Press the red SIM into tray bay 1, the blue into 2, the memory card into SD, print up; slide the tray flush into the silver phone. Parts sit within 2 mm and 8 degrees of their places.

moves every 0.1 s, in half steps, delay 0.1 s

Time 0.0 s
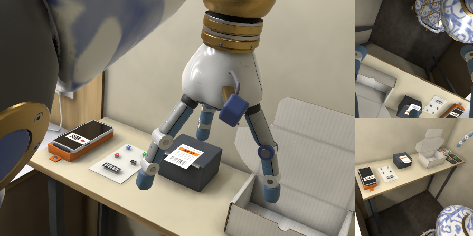C526 R514562346500600499414500550142t500418647i571541647m429541647e478510275

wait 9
R499502503500502500500
R489508519500512500500t500506500i495497500m505497500
R479518539500526500500t500512500i490494500m510494500
R464532564502544499500t500511500i490494500m510494500
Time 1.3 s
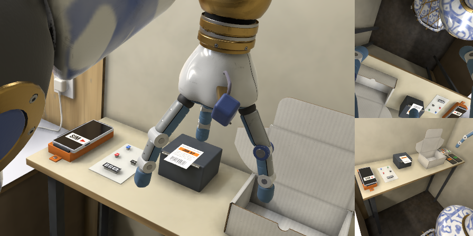C526 R512564350500600499419500558134t500425647i565537647m435537647e476508278

R456540579502556499500t500509499i491495499m509495499
R451544588502562499500t500506500i491495500m509495500
R449546591502564499500t500505500i490495500m510495500
R449546591502564499500t500506500i490494500m510494500
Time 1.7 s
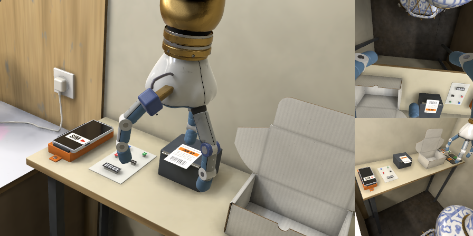C526 R502573368501600499451501587109t500435647i553531647m447531647e466502296

R450546589504562498500t500507500i490494500m510494500
R451546591504562498500t500508500i490494500m510494500
R450546589504564500500t500508500i490494498m510494498
R450548589504564500500t500508500i490494494m510494494
